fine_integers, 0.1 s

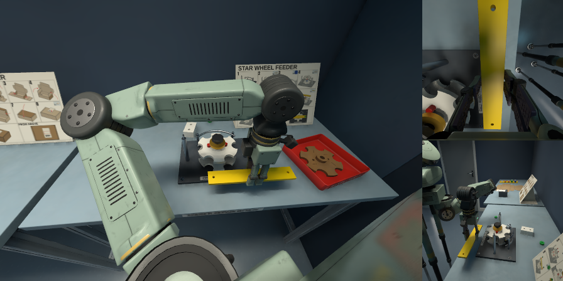R 399 -253 92, 0 0 -100, -93 36 0, 43. Base. Head -25 43. Camera 231 -35 461, 66 -31 -69, -43 -90 0
39898,-25345,9234,17775,-25868,48,4319,0,0,0,-4399,7578

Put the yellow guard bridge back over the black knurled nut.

44181,-24252,14144,17807,-25891,10,3381,0,3,-1,-4398,7576
